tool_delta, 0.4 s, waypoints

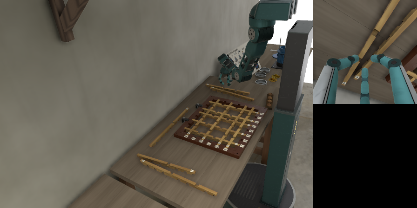R 441 995 1833, 0 100 0, -59 0 -81, 35, tips 0 -26 153, 22 13 153, -22 13 152. Base. Camera 1072, -6 52 85, 99 12 0

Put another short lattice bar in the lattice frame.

R498498538500500500501t500500500i500501499m501500500 B500500499
